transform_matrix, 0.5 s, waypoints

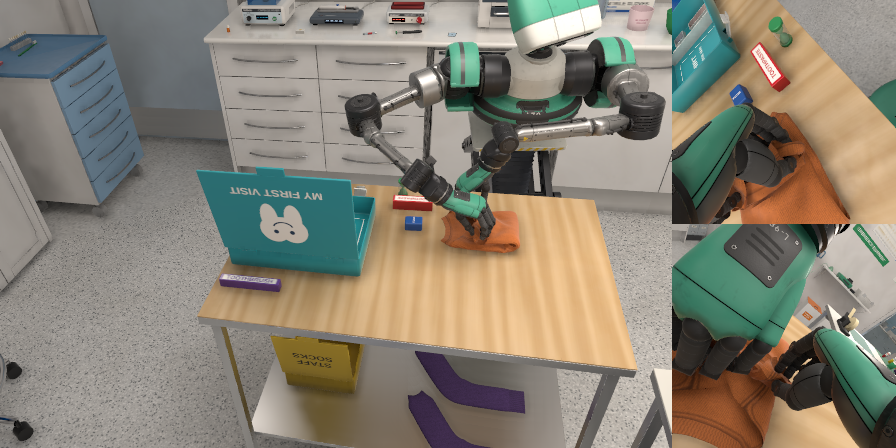R 519 -192 853, 4 27 -96, 13 95 27, 9, tips 15 36 124, 21 59 125, 4 60 125, -12 59 122, -28 62 110. L 409 -180 849, 4 28 -96, 14 95 28, 10, tips 15 -35 124, 21 -60 125, 4 -60 125, -12 -61 122, -27 -62 109. Base. Camera 1619 -419 1739, -78 -9 -62, -7 100 -6
right matrix: -0.990 0.131 0.043 0.519 0.138 0.953 0.269 -0.192 -0.006 0.273 -0.962 0.853; gripper: 0.009; thumb: 0.015 0.036 0.124; index: 0.021 0.059 0.125; middle: 0.004 0.060 0.125; ring: -0.012 0.059 0.122; little: -0.028 0.062 0.110
left matrix: -0.990 0.136 0.036 0.409 0.141 0.951 0.276 -0.180 0.004 0.278 -0.961 0.849; gripper: 0.010; thumb: 0.015 -0.035 0.124; index: 0.021 -0.060 0.125; middle: 0.004 -0.060 0.125; ring: -0.012 -0.061 0.122; little: -0.027 -0.062 0.109
base: 0.000 0.000 0.000

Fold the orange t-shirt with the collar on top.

right matrix: -0.990 0.135 0.027 0.516 0.138 0.981 0.137 -0.206 -0.008 0.139 -0.990 0.854; gripper: 0.029; thumb: 0.015 0.025 0.124; index: 0.021 0.070 0.125; middle: 0.004 0.070 0.125; ring: -0.012 0.070 0.122; little: -0.028 0.072 0.109
left matrix: -0.990 0.139 0.020 0.407 0.141 0.980 0.140 -0.194 0.000 0.142 -0.990 0.848; gripper: 0.030; thumb: 0.015 -0.023 0.124; index: 0.021 -0.069 0.125; middle: 0.004 -0.070 0.125; ring: -0.013 -0.071 0.122; little: -0.027 -0.073 0.109
